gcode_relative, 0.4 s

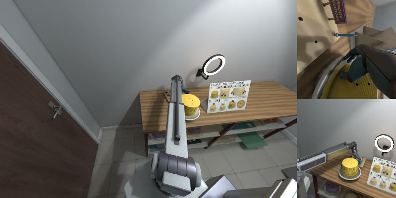R 484 -537 927, -62 32 -72, -26 -94 -21, 36, tips 15 23 122, 24 74 123, 6 73 123, -8 31 78, -18 32 70. Base. Camera 25 131 1655, 62 -33 -71, -47 -88 0

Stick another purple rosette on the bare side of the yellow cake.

G91 G1 X26.6 Y10.1 Z10.0 A-0.3 B-4.4 C10.3 S35.8
M100 (index) -1.7 -4.6 0.7
